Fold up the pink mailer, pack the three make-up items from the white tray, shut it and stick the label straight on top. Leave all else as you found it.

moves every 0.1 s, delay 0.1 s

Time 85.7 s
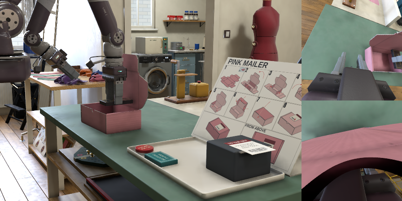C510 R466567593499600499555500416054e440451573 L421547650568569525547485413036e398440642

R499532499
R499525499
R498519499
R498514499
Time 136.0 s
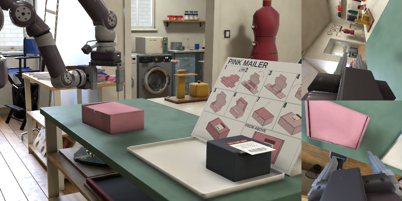C510 R463549573501600500589499454094e427447533 L451546656557502582499600498030e388484594

B501467485
B501461482
B501455479
B501449476
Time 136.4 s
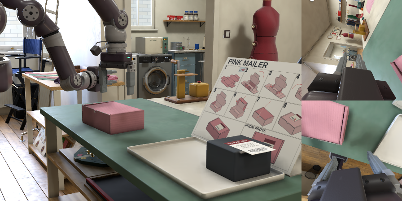C510 R475549553500600500586500450094e437447516 L467546636561502579499600498030e401484579

B501444474
B501439471
B500435470
B500432468
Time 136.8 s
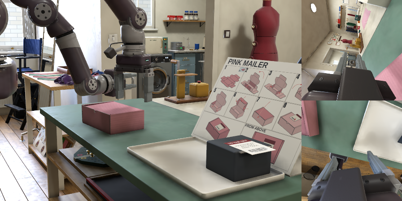C510 R491549521500600500582500443094e449447487 L490546605567502574498600498030e419484553

B501430467
B501429467
B501428467
L499499500 B500427466
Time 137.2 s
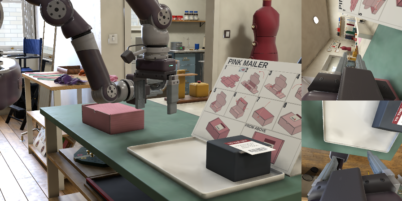C510 R506549481500600500576500435094e461447451 L513546564574502567498600499030e437484520

B500428466
B501430467
B501431468
B501434469
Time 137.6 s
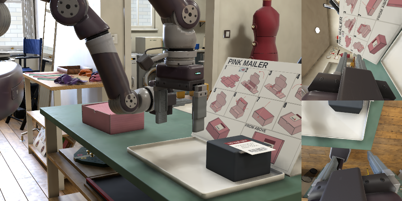C510 R517549439500600500569500428094e469447415 L532545522581502559498600499030e453484485

B501439471
B501444473
B500448476
B501453479
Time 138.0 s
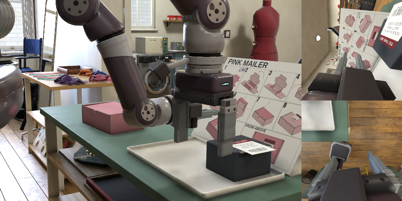C510 R523549405500600500563500422094e473447384 L545545486585502552498600499030e462484456

B501459481
B501466484
B500473487
B500480491
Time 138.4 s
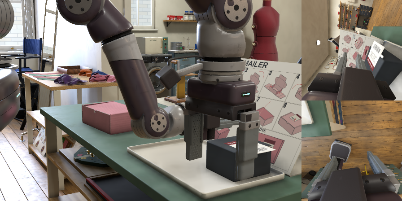C510 R525549383500600500559500419094e474447366 L551545463588502548498600499030e467484438

B501487494
hold
hold
hold
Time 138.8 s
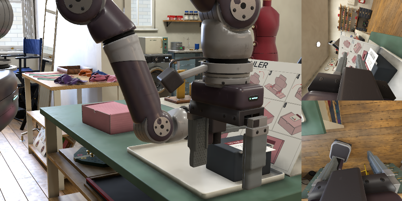C510 R525549379500600500558500418094e475447362 L552545459588502547498600499030e468484434

hold
hold
hold
hold
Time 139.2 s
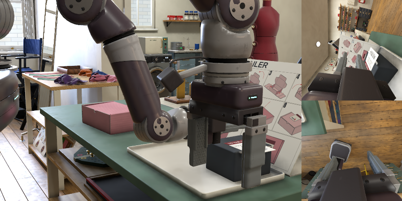C510 R525549380500600500558500418094e475447362 L552545459588502547498600499030e468484434

hold
hold
L499512496
L499526491
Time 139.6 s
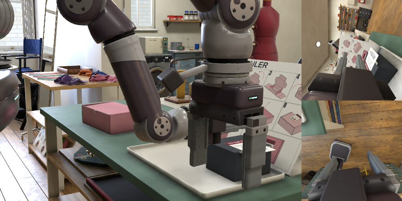C510 R525549380500600500558500418094e475447362 L552547459588502547498600499030e469485434

L498532490500499500500
L499532492
L500532496
L502529501500500500500
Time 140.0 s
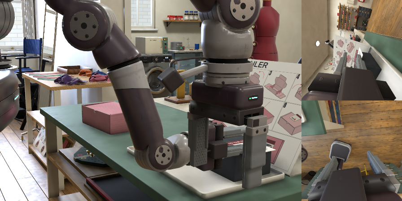C510 R525549380500600500558500418094e475447362 L553562455588502548498600499030e472499431

L508519506
L514508509
L514501508
L511499507500500500470
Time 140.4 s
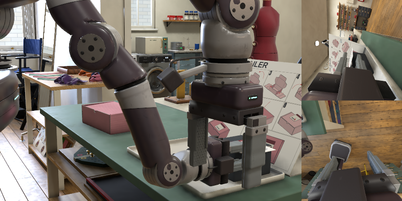C510 R525549380500600500558500418094e474447362 L558567459588501548499600499030e474506433

L506499504
L502499501
hold
hold
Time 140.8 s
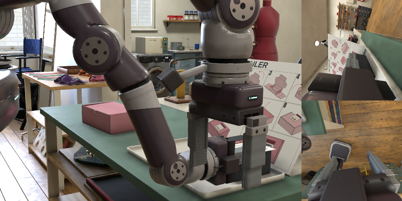C510 R525549380500600500558500418094e474447362 L560567460587501549499600499000e475506434

hold
L500497500
L500485500
L500473500
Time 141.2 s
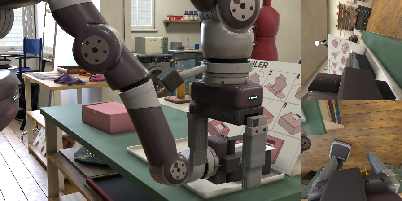C510 R525549380500600500558500418094e475447362 L560565460587502549499600499000e475504434

L500467500
L499469500
L499480500
hold
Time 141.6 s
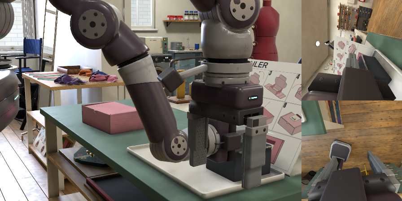C510 R525549380500600500558500418094e475447362 L560553459588502548498600499000e474493434

hold
hold
R494497509500502499500 L501496496500505500500
R489496519500505499500 L504493492500512501500e492495509
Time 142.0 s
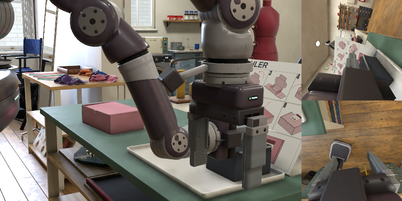C510 R525549381501600500557500418094e474446363 L561553459589502546498600499000e474493435

R486495524501506499500e497500507 L504491489500517500500e492492514
R486495524501506499500e496501505 L503489486500521500500e493489516
R487495523501505499500 L500486482500524499500
R488495523501505499500 L496484479500527498500
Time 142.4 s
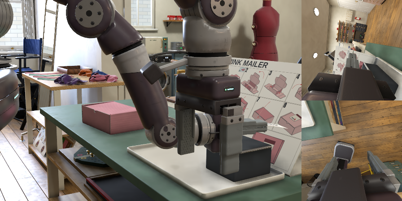C510 R519547391502600501550499413094e470445367 L562548453598502519499600500000e470488441

R487495523501506499500 L488483476501530498500
R488495523501506499500 L482483475501531498500
R487495522501505499500 L473486475500532500500
R487495522501505499500 L466491476501534501500
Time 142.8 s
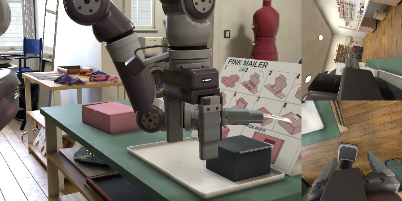C510 R514545401504600501542499409094e466444371 L555542443597500475500600500000e466482450

R487495522501506499500 L458497479502534503500
R488495523501506499500 L451503482503534505500
R488495523501505499500e497501506 L445508487505534506500e498491528
R488495522501505499500 L440513492506533507500
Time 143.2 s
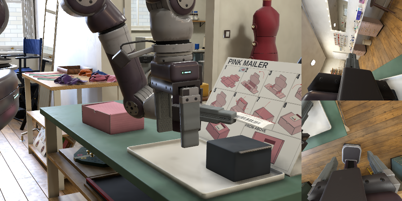C510 R509543412506600501534499406094e463444376 L535543436574507433495600505000e463478461

R488495522501506499500 L439514498507531506500
R487496522501506499500 L440514503507529505500
R487495522501505499500 L443512507507526504500
R488495522501505499500 L447509510506524503500
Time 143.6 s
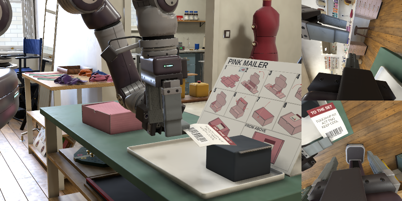C510 R504541422508600501526499403094e460444380 L510549437541520411492598518000e459477470

R488495522501505499500 L454506510504521502500
R488496520501505499500 L463504509503517501500
R492497512501503500500 L478501505501510501500
L492500501
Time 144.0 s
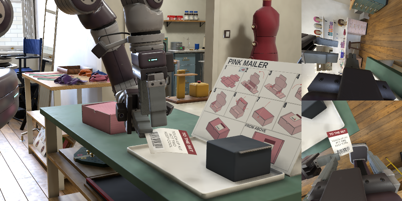C510 R500540430509600501519500402094e458445384 L495550441520524405495597523000e458477475

hold
L499499498501501500500
hold
hold
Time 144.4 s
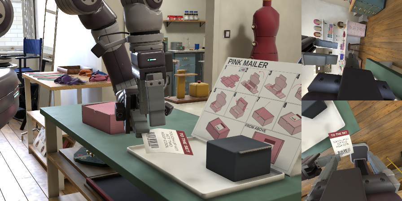C510 R500540430508600502519500402094e458445384 L495551441518524405495597524000e458477475

hold
hold
R500499498
L499499498
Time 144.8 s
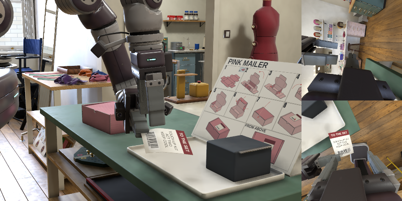C510 R500540430508600502519500402094e458445384 L495551441518524405495597524000e458477475

R499499498
hold
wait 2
B500502501
B501507504
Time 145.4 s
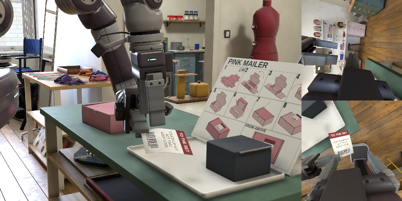C510 R500540430508600502519500402094e458445385 L495551441518524405495597524000e458477475

B503514507
B505522511
B506530516
B507538519
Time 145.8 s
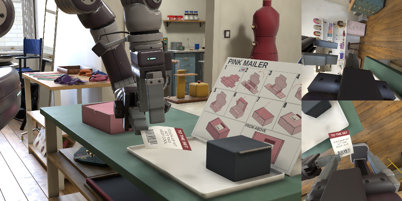C510 R500540439508600502522500402094e459445395 L495550450521525405495597524000e456477486

B508544522
B509549526
B510554529
B511559530
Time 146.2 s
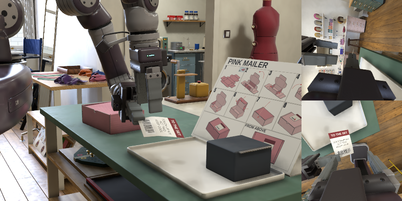C510 R498540466508600503529500404094e460445421 L492551477527524407493597523000e450477510

B512562532
B512564533
B512566534
B512567534
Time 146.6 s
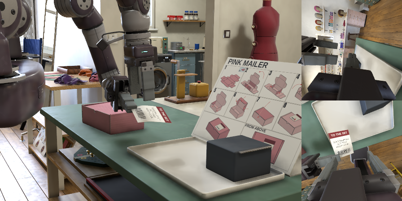C510 R492540502508600503538500407094e459445454 L485551512536524410491597522000e440477542

B511566534
B511564533
B511562532
B511559531
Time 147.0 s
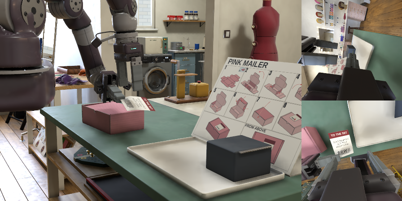C510 R482540539508600504547500412094e454444487 L474551549545524414489597521000e427477573

B510554528
B509550526
B508544523
B507537519
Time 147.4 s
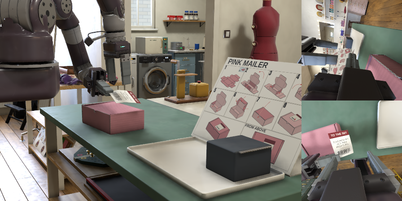C510 R471540569507600505554500416094e448444513 L462551577552524418487597520000e414477596

B506530516
B505523512
B503515508
B501507504
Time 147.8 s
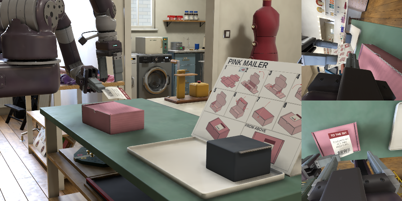C510 R464540584507600505558500418094e445444525 L455551592556524421486597520000e407477607

hold
hold
hold
hold
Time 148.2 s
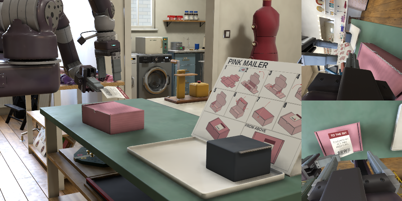C510 R464540584507600505558500419094e444444526 L455550592556524421486597520000e407477608

R505513511499500501460 L495514507
R511526521498500502460 L492528511
R514532525498500503460e515534530 L494529510
R515532525498499503475e516534529 L496524506
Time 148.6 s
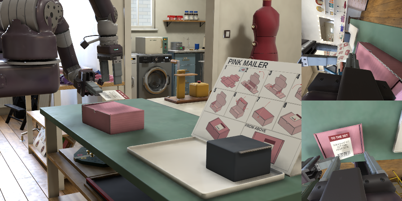C510 R467547590505600502558499419053e448454535 L452558596556524421486597519000e406486611

R515532523499499503500 L497518501
R512531521499500503500 L498512499
R508526513 L499506498
R503521504
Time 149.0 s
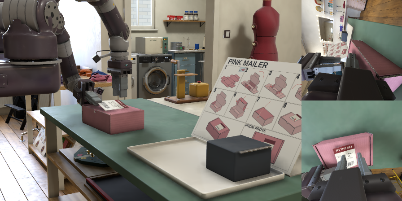C510 R472561600500600499559499419036e454471544 L452565597556524421486597519000e406491613

R500516500
R499514498
R500511499
R500508499
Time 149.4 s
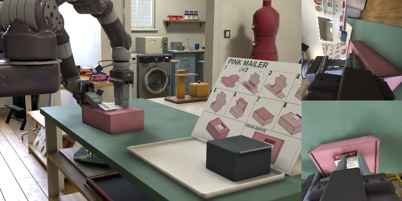C510 R473569601500600499559499419036e454475545 L452565597556524421486597520000e406491613

R500505499
hold
hold
R500499499
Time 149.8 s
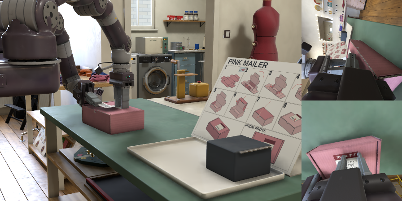C510 R473569601500600500559500419035e454475545 L452565597556525421486597520000e406491613

R500493500500500500540
R499490505500500500540
R498492508500500500540
R498496509500500500518
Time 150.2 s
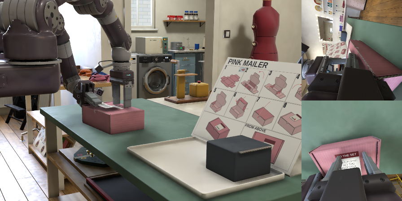C510 R472567603500600500559500419089e454475546 L452566597556524421486597520000e406491613

R498499508
hold
R499500501
R500502499
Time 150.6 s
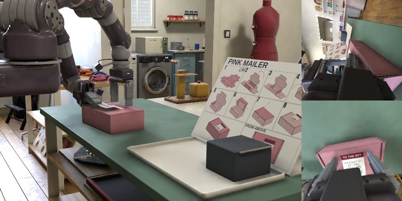C510 R472567606500600500559500419094e453477548 L452565597556524421486597520000e406491613

R500506498
R500507498
R499506499
L501495500
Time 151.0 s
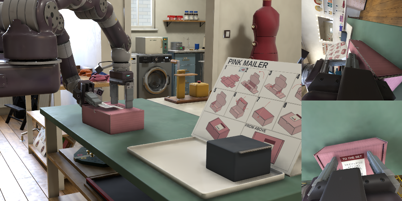C510 R472569606500600500559500419093e454478548 L452565597556524421486597520000e406491613

L502492501
L503490501
L503490501
L503490501
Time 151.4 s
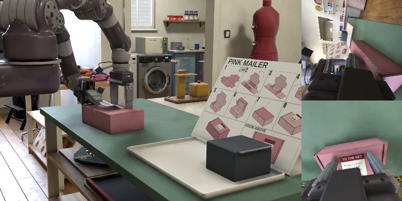C510 R472569606500600500559500419093e454478548 L453562598556524421486597520000e406488613

L502491501
hold
L500498500
hold
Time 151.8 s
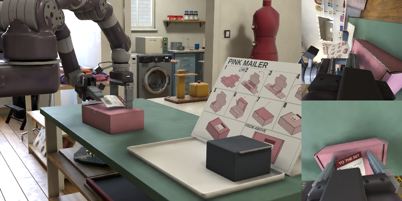C510 R472569606500600500559500419093e454478548 L454560598556524421486597520000e407487612

hold
hold
hold
R499490498 L500496499
R499478497 L500494499
